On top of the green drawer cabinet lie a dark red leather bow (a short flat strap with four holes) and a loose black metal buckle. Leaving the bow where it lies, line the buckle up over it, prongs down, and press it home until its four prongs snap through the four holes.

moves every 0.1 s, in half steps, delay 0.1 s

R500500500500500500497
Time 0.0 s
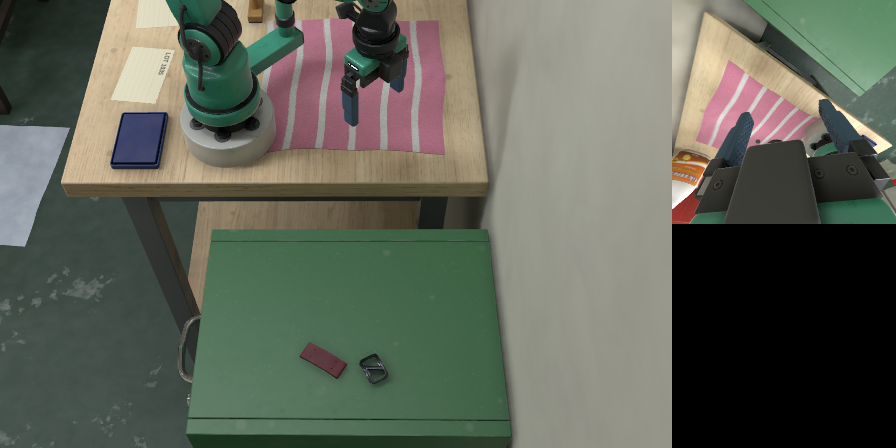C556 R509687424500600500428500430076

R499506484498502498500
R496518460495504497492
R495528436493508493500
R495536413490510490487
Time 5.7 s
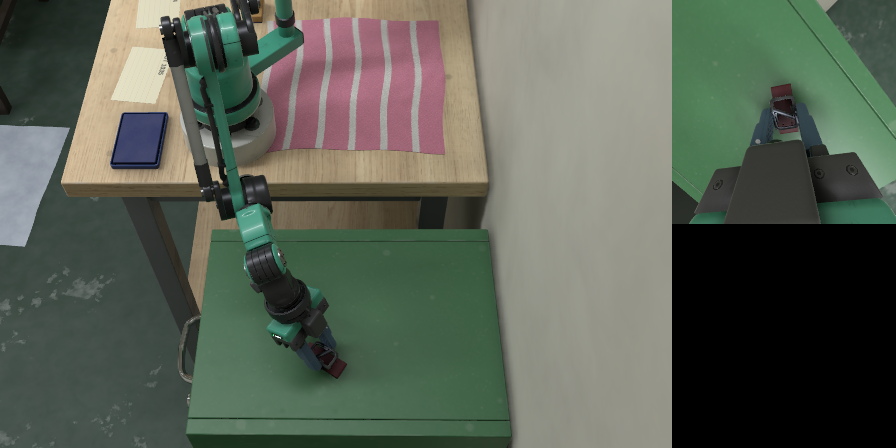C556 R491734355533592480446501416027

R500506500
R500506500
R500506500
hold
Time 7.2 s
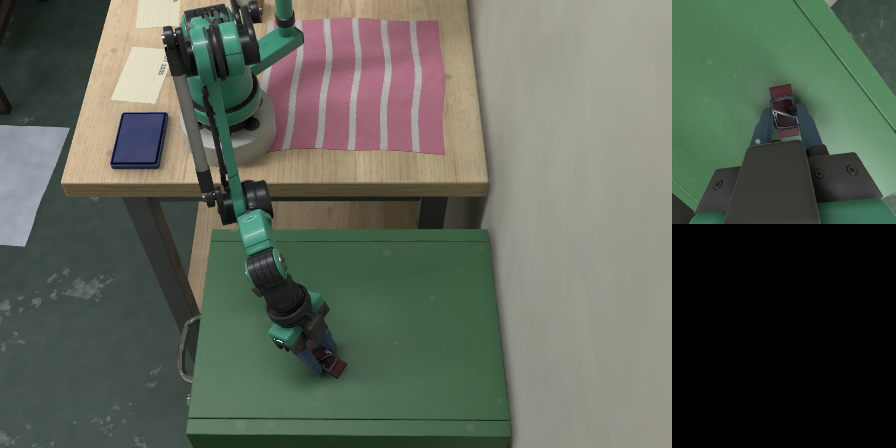C556 R491736355533592480446501416027

R500494500
hold
R500498500
hold
hold
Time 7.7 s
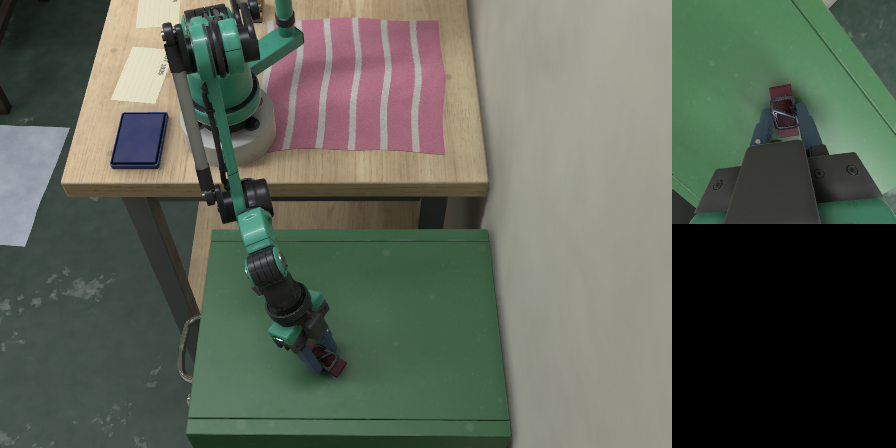C556 R491735355533592480446501416027

hold
R500502500
R500504500
R500504500
R500504500500498500513
hold
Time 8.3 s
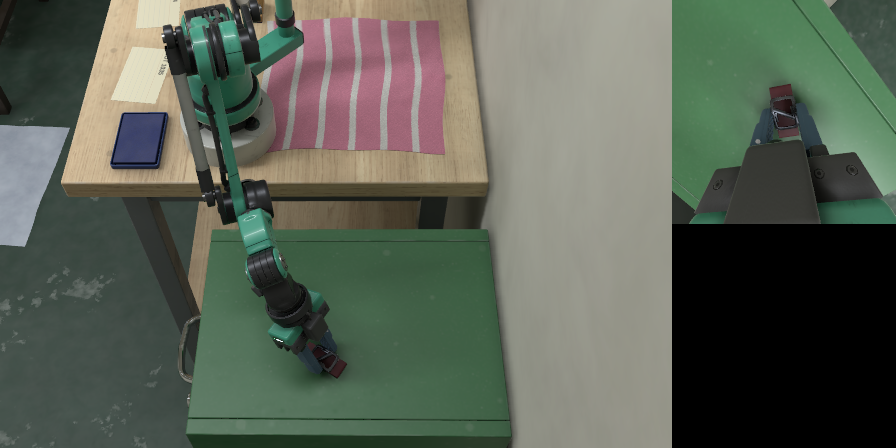C556 R491736355533592480446501416027

hold
hold
hold
hold
R500496500
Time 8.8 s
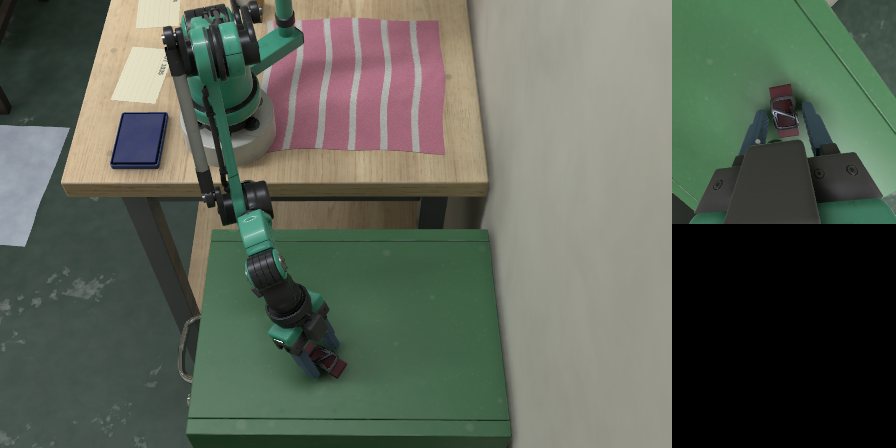C556 R491736355533592481447501415040

R500484500
R498468500
R496446503
R495430503
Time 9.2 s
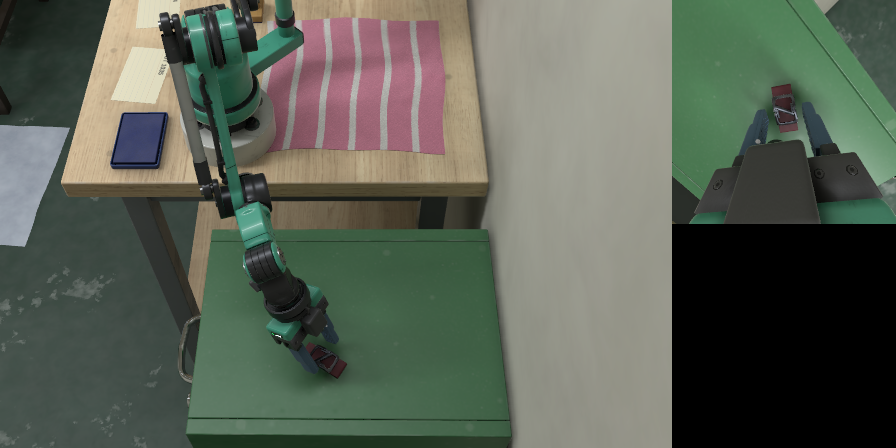C556 R491731355533593481447501415040

R493432504
R493442504
R495460503
R496476503
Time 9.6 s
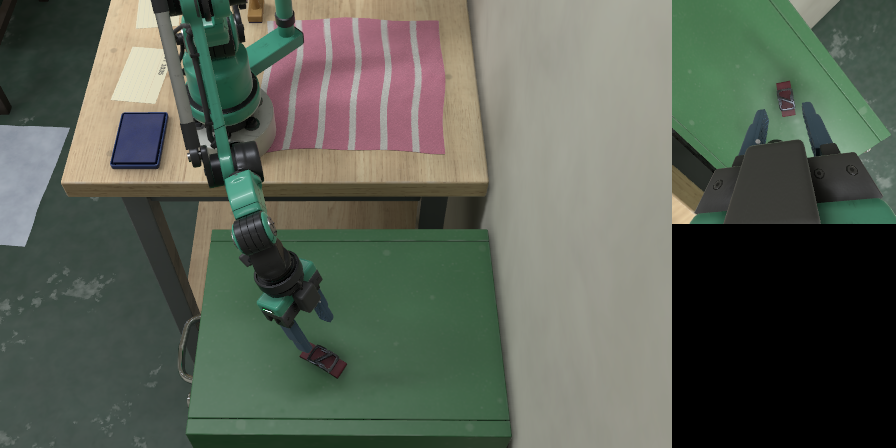C556 R489717356533593481447501415040

R498490502
R500498500
hold
hold
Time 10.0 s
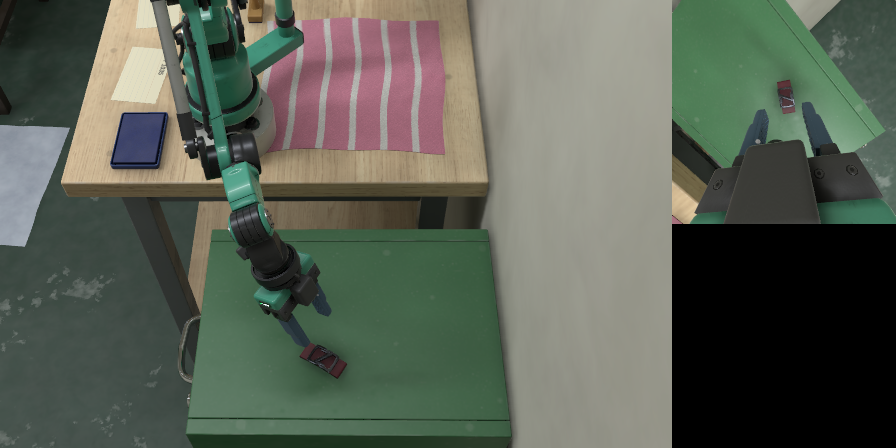C556 R489715356533592481447501415040

hold
hold
hold
hold
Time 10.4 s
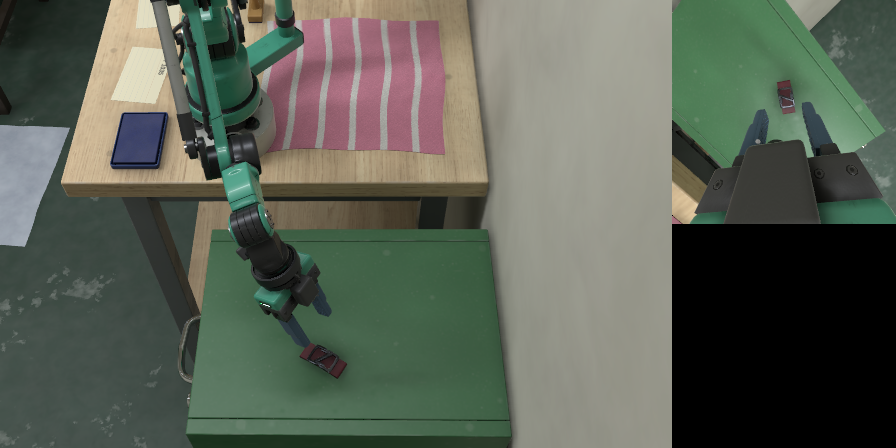C556 R489715356533592481447501415040

hold
hold
hold
hold
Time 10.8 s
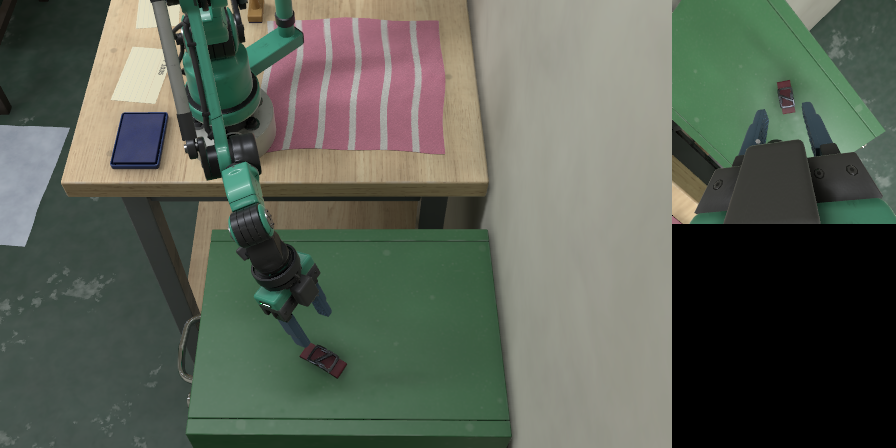C556 R489715356533592481447501415040

done
